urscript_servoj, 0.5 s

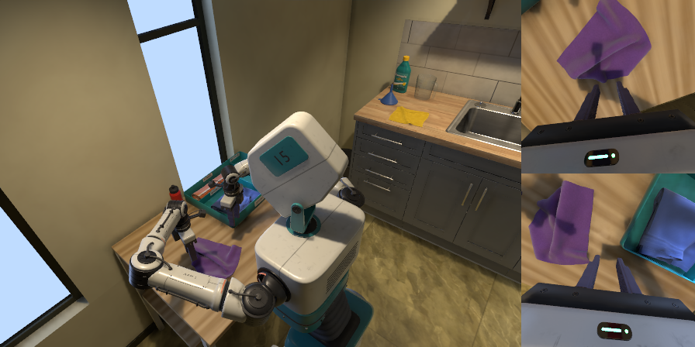R joints 106 23 -109 90 -77 75 43, 498 -85 112, 6 2 -100, 36 -93 0, 40. L joints 106 30 -112 88 104 -76 -52, 512 153 101, 1 0 -100, -96 27 -1, 41. Torso joints 330. Base. Camera -289 524 1132, 55 -56 -62, -75 -66 -7
servoj([1.8553, 0.3999, -1.9082, 1.5731, -1.3425, 1.3074, 0.7451]) # right
rq_move(175) # right
servoj([1.8481, 0.5179, -1.9570, 1.5307, 1.8216, -1.3336, -0.9028]) # left
rq_move(173) # left
set_torso([0.330])
set_base([0.000, 0.000, 0.0000])

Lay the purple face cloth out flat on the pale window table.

servoj([1.8381, 0.3817, -1.9103, 1.6366, -1.3302, 1.3201, 0.7677]) # right
servoj([1.7933, 0.3824, -1.9314, 1.3103, 1.8432, -1.3608, -1.2706]) # left
rq_move(179) # left
set_base([0.000, 0.000, 0.0001])
